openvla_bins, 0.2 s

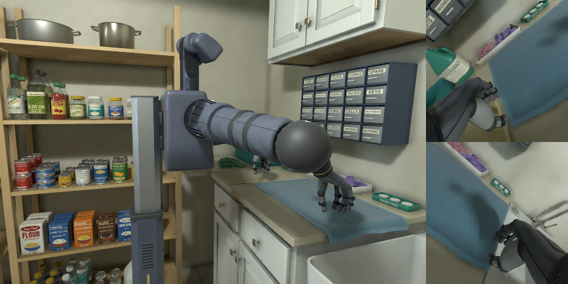R 380 211 791, -1 99 13, 95 -3 31, 31, tips 16 26 124, 21 70 125, 4 74 125, -12 75 122, -28 77 109. L 243 148 1236, -1 99 13, -95 3 -31, 41, tips 15 -19 125, 21 -75 125, 4 -75 125, -12 -76 122, -27 -78 110. Base. Camera 1286, 1 -99 -13

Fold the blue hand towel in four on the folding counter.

125 144 126 128 128 128 109 128 127 128 128 128 128 128 127 128 128 128 128 128 128 128 124 144 126 128 128 128 109 128 128 128 128 128 128 128 128 128 128 128 128 128 128 128 128 128 128
